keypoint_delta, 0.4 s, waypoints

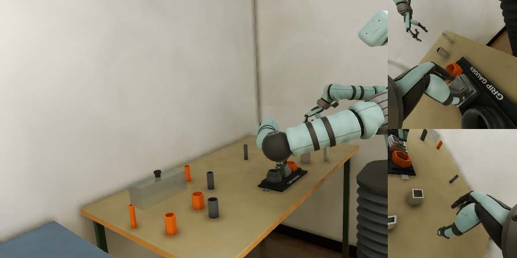R 564 358 1498, 0 100 0, -97 0 25, 37, tips 12 5 105, 13 73 105, 5 36 62. L 336 444 1233, -1 100 2, -65 1 -76, 23, tips 14 -15 104, 13 -62 105, 5 -38 53. Base. Camera 507, -2 20 98, 100 8 0

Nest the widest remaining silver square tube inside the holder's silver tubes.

R485501481492499494508499505t501504500i500495500m500500500 L500501500496500496502499503t500501500i500498500m500500500
